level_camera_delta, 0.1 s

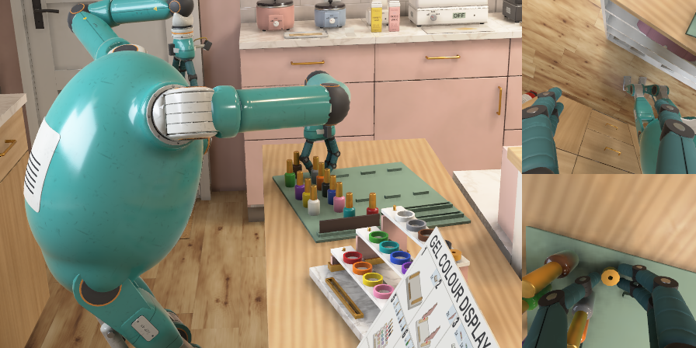R 129 724 2003, 0 100 1, 86 0 51, 24, tips 0 -21 145, 12 21 146, -12 18 147. L -229 532 2169, 0 100 0, 42 0 -91, 126, tips 0 75 145, 12 -74 147, -12 -74 147. Base. Camera 750, -1 34 94, 100 4 0

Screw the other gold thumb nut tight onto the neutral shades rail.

R500500500500500500493t500504501i500496501m500495500 L500500500 B500500500
